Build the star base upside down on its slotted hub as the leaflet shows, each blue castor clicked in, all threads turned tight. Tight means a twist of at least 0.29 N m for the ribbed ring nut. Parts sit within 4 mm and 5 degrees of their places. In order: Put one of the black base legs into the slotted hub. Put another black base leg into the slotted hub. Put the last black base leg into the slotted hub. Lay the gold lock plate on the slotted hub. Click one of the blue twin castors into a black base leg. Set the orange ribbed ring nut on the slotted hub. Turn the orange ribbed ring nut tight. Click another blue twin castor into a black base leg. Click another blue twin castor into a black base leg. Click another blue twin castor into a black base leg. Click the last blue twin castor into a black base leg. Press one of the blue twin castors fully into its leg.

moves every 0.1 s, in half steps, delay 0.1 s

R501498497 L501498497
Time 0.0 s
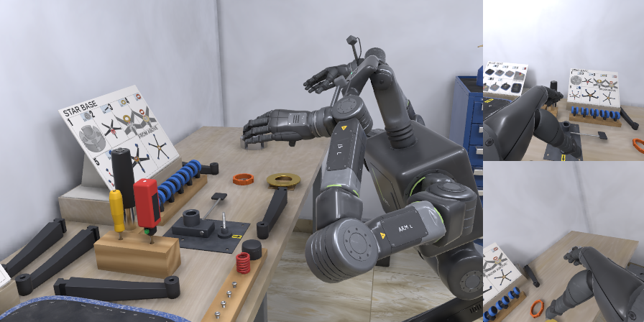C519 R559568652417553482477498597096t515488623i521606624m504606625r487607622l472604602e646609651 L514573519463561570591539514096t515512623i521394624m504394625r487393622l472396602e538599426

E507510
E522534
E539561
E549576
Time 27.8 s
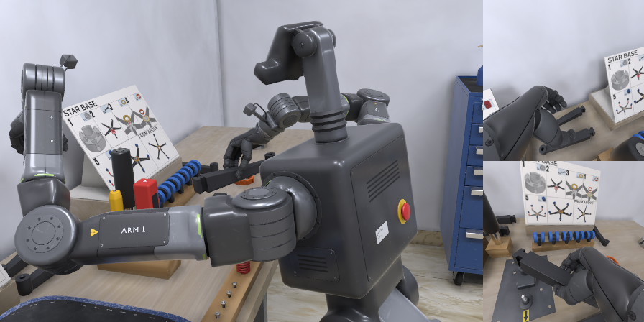C519 R490607552468591472436501577027t517527624i521570625m504568625r488566621l472565609e591573584 L388569500513587548594504467049t515485624i521421626m504421625r488421622l473419609e423583414

L448588528497496500500
L447588525497496500500
L449586527499498499500
L447586525499498499500
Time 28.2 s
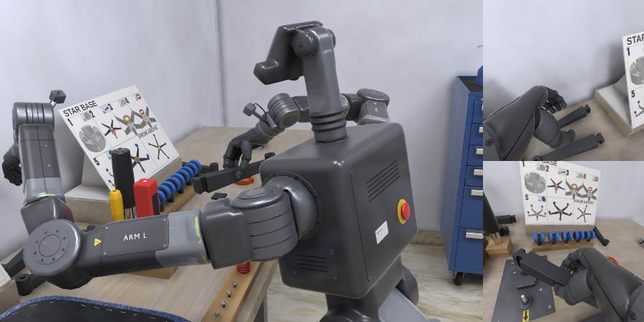C519 R490607552468591472436501577027t517527624i521570625m504568625r488566621l472565609e591573584 L377589506513588547595502469049t515485624i521421626m504421625r488421622l473419609e424591417

L448586528
L450582525499496501500
L459576522499496499500
L465568517
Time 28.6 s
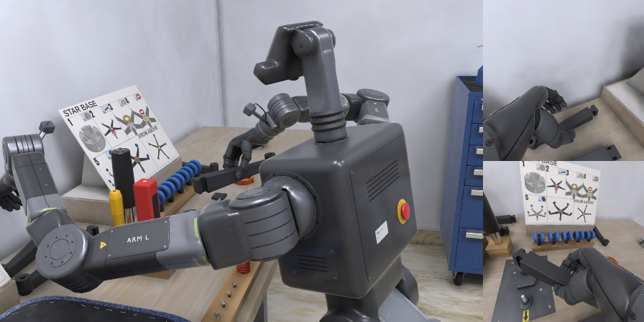C519 R490607552468591472436501577027t517527624i521570625m504568625r488566621l472565609e591572584 L366607513514588546595501470049t515485624i521421626m504421625r488421622l473419609e425597424

L475556513
L485546508
L492536503499498501500
L497526500
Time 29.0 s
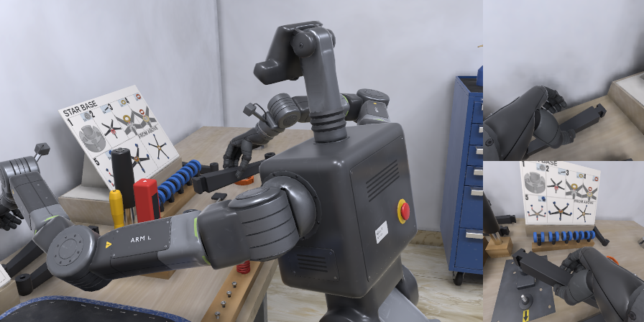C519 R490607552468591472436501577027t517527624i521570625m504568625r488566621l472565609e591572584 L360620516514588545596500471049t515485624i521421626m504421625r488421622l473419609e427600429

hold
L501502499
hold
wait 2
L503522497
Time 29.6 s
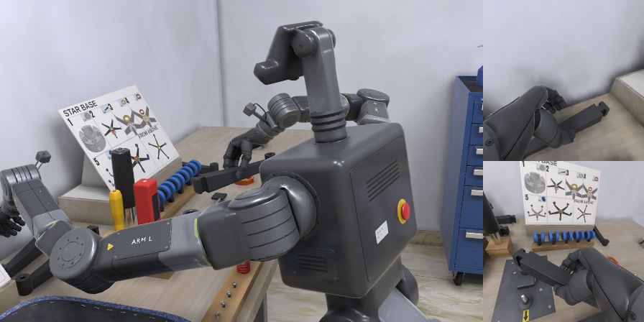C519 R490607552468591472436501577027t517527624i521570625m504568625r488566621l472565609e591572584 L359624516513588545596500471049t515485624i521421626m504421625r488421622l473419609e427601430

L503544497
L503556497503500500500
L501548499
L503538497
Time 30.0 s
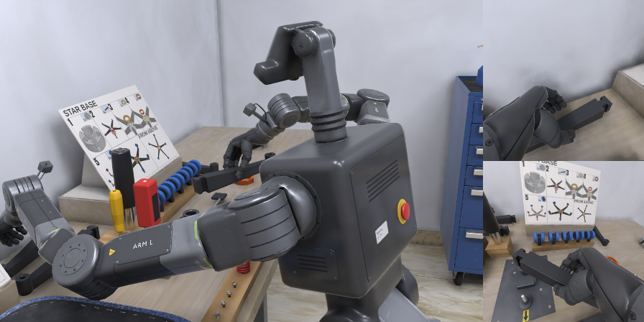C519 R490607552468591472436501577027t517527624i521570625m504568625r488566621l472565609e591573584 L359632516513588545596500471049t515485624i521421626m504421625r488421622l473419609e428605429

L501524499
L501512499
hold
hold
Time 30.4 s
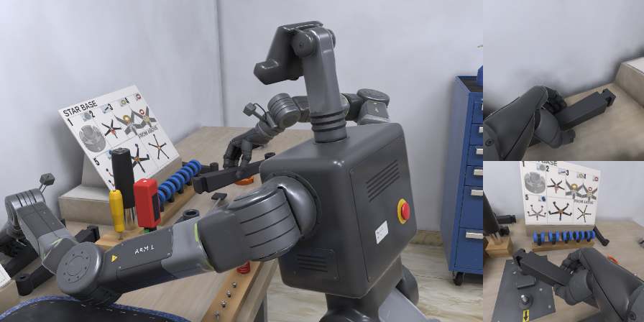C519 R490607552468591472436501577027t517527624i521570625m504568625r488566621l472565609e591572584 L359638516514588546596500471049t515485624i521421626m504421625r488421622l473419609e429608429

hold
Lt500494500i500505500m500504500r500505500l500506500
hold
Li500505500m500504500r500505500l500506500
Lt500496500i500506500m500504500r500505500l500506500
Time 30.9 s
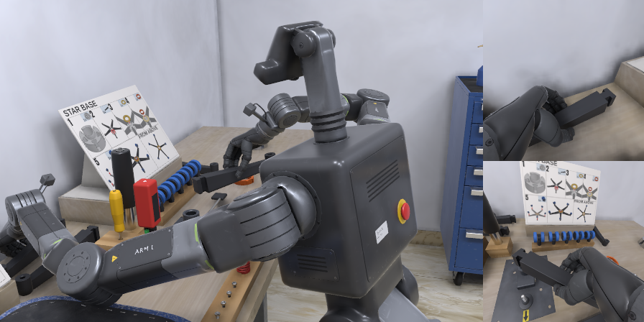C519 R490607552468591472436501577027t517527624i521570625m504568625r488566621l472565609e591572584 L359639516514588546596500471041t515481624i521425626m504425625r488425622l472424609e430608429

Lt500496500i500506500m500504500r500505500l500506500
Li500506500m500504500r500505500l500506500
Lt500496500i500501500m500504501r500505500l500505500
Lt500496500m500504500r500505500l500505500
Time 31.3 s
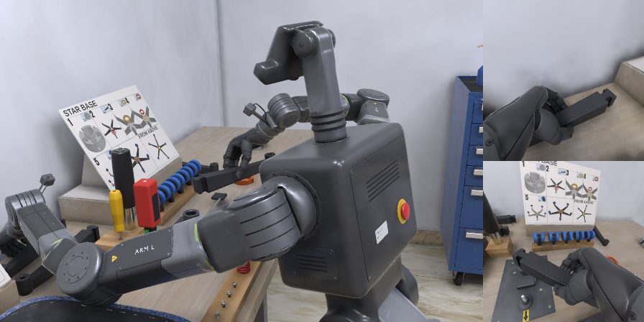C519 R490607552468591472436501577027t517527624i521570625m504568625r488566621l472565609e591573584 L359638516513588546596500471032t515477624i521431626m504429625r488431622l472431609e429608429

Lt500501500m500505500r500505500l500505500
Lm500505500r500501500l500505500
Lt501487497i500508498m500503499r500502499l500500501
Lt502472492i500514496m500504498r500503499l500499500
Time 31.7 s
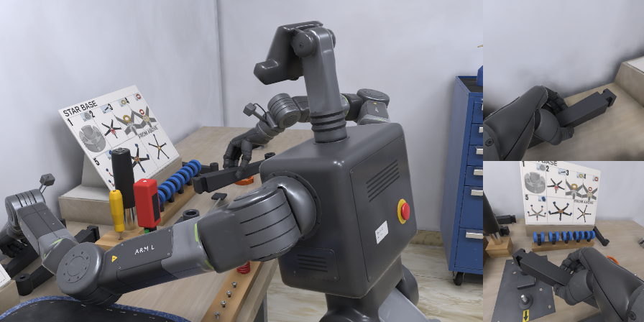C519 R490607552468591472436501577027t517527624i521570625m504568625r488566621l472565609e591573584 L359638516513588546596500471031t515478625i521430626m504433626r488434622l472437609e429608429

Lt503463486i499518494m500507496r500505499
Lt503466487
Li499519494m500509497
Lr501506498
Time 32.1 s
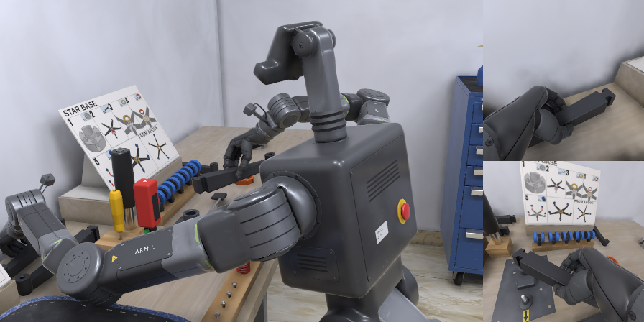C519 R490607552468591472436501577027t517527624i521570625m504568625r488566621l472565609e591573584 L359638516513588546596500471027t516474624i521432625m504433625r487434622l472436609e429608429

hold
Lm501509497
hold
Li500514496
hold
hold
Li499515496
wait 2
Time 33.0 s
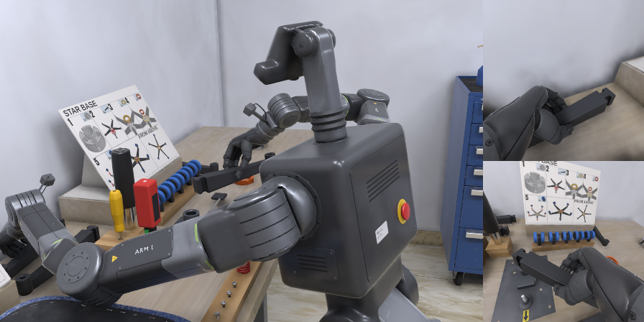C519 R490607552468591472436501577027t517527624i521570625m504568625r488566621l472565609e591573584 L359638516513588546596500471027t516474624i521431625m504432625r488434622l472436609e430608429

hold
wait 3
R501480511500492500500 L501474499
R501462525501482499500 L503446497
R501444538503474500500 L507418498
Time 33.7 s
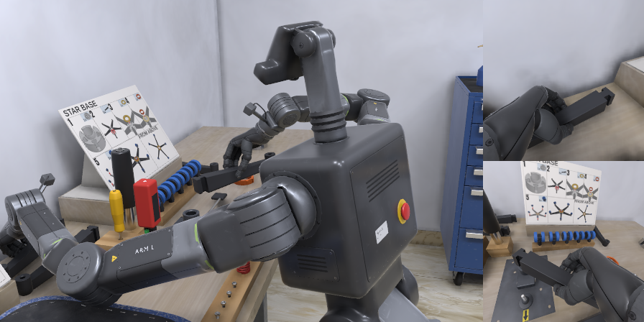C519 R490606553469591471434501575027t517527624i521570625m504568625r488566621l472565609e592572584 L359638516514588545596500471027t516473624i520431626m504432625r488435622l472436609e429608429

R501434547501468501500 L518404495e487462494
R500428554501464501500 L535400494499498501500e486464482
R499424555501462501500 L550402489497496500500
R497422557503462500500 L560406487499496499500
